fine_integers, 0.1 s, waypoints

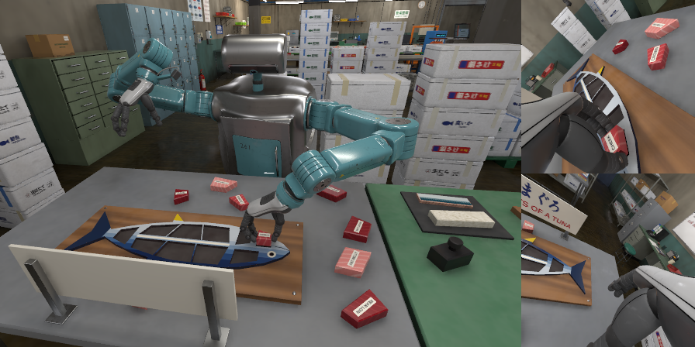R 460 -253 239, 0 0 -100, 94 -35 0, 96, tips 15 -12 123, 21 106 124, 4 106 125. L 574 187 44, 1 0 -100, -19 98 0, 32, tips 16 -22 125, 21 -69 126, 4 -69 125. Base. Camera 1042 372 492, -81 -33 -48, -37 93 -2
45975,-25287,23891,-25783,-17898,-10,9600,1503,-1202,12307,2120,10566,12424,406,10635,12532,57406,18675,4434,-2927,31213,-43,3190,1576,-2220,12469,2113,-6904,12565,440,-6915,12548,0,0,0

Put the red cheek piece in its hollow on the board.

45963,-25269,23899,-25700,-18023,8,9600,1500,-1198,12309,2123,10560,12426,403,10630,12534,57406,18675,3634,-2931,31209,-40,1720,1518,-2677,12339,2091,-6573,12521,444,-6722,12497,51,21,-5
